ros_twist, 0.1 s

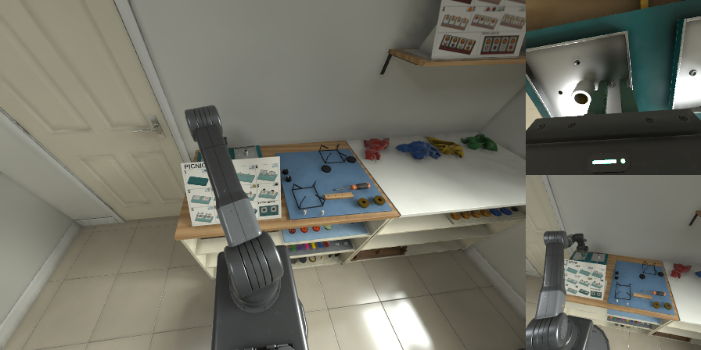R 762 161 69, 0 0 -100, 1 -100 0, 17. Base. Head -6 46. Camera -87 -7 759, 69 -8 -72, -11 -99 0

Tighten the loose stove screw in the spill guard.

twist: {linear: {x: 0.000, y: 0.000, z: 0.000}, angular: {x: 0.00, y: 0.00, z: 0.00}}
gripper: {position: 0.000}
cmd_vel: {linear: {x: 0.000, y: 0.000}, angular: {z: 0.00}}
head: {pan: 0.00, tilt: 0.00}
